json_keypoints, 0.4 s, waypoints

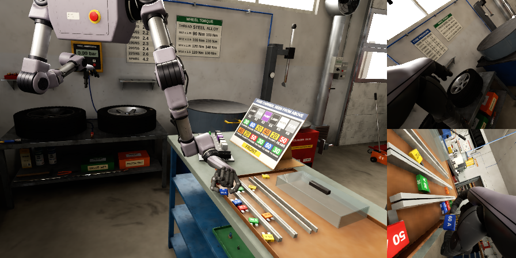R -201 -585 27, -61 -1 -79, -39 -86 32, 22, tips 15 21 109, 23 72 110, 5 43 74, -11 40 66, -27 37 59. L 408 288 310, 47 8 -88, -88 10 -46, 96, tips 15 12 123, 26 -105 124, 5 -106 125, -16 -106 122, -40 -102 103. Base. Camera -1001 -590 508, 94 15 -29, 18 -98 5
{"right": {"points": [-127.3, -583.8, 121.8, -192.7, -567.2, 20.4, -209.2, -603.3, 33.7], "thumb": [15.4, 20.9, 108.7], "index": [23.2, 72.3, 110.1], "middle": [5.0, 43.2, 73.8], "ring": [-11.3, 40.4, 65.9], "little": [-27.0, 37.5, 59.5]}, "left": {"points": [351.3, 278.4, 415.3, 356.9, 293.9, 283.0, 459.0, 282.2, 336.9], "thumb": [15.0, 12.0, 123.1], "index": [25.9, -105.4, 124.4], "middle": [5.0, -106.2, 125.3], "ring": [-16.1, -106.3, 121.7], "little": [-39.7, -102.0, 103.2]}, "base": [0.0, 0.0, 0.000]}

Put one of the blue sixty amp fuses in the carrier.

{"right": {"points": [-127.6, -583.9, 121.2, -194.3, -570.2, 20.8, -208.2, -600.7, 32.1], "thumb": [15.4, 24.9, 108.7], "index": [22.2, 67.3, 110.1], "middle": [5.0, 43.2, 73.9], "ring": [-11.4, 40.4, 66.0], "little": [-27.0, 37.5, 59.6]}, "left": {"points": [351.2, 278.4, 415.2, 356.8, 293.8, 282.9, 458.9, 282.1, 336.8]}, "base": [-0.1, -0.2, 0.000]}
